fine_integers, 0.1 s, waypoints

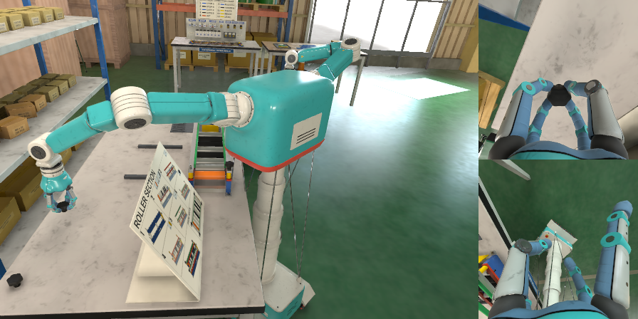R 273 -423 1068, 1 1 -100, -99 12 -1, 32, tips 0 -23 123, 92 0 112, 0 23 123, -94 0 111. L 272 764 938, 1 0 -100, 58 -82 0, 26, tips 0 21 122, 19 0 123, 0 -19 122, -21 0 122. Base. Camera -653 960 1586, 58 -65 -49, -72 -69 6
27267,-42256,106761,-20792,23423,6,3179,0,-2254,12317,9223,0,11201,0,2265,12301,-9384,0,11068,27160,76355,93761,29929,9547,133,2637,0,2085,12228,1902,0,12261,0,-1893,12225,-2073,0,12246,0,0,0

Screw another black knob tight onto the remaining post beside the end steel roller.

27248,-42256,106762,-21013,23358,12,3227,0,-2245,12316,9614,0,10810,0,2331,12263,-9693,0,10764,27840,74341,95482,29597,10512,104,1256,0,-520,10598,-1748,0,9585,0,1560,9681,1581,0,9599,49,-4,12
